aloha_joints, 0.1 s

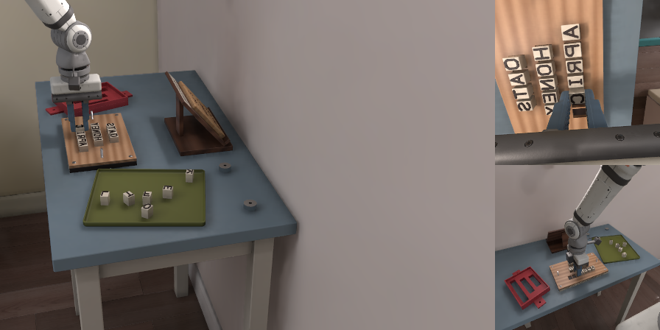R joints -28 22 125 0 32 118, 425 198 904, -1 0 -100, -100 -1 1, 19. Torso joints 496. Base. Camera 368 -1226 1596, 28 82 -49, 95 -30 5
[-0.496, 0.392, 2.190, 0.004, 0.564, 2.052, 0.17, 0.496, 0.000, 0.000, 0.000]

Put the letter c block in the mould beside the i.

[-0.498, 0.401, 2.197, -0.004, 0.541, 2.069, 0.08, 0.496, 0.000, 0.000, 0.000]
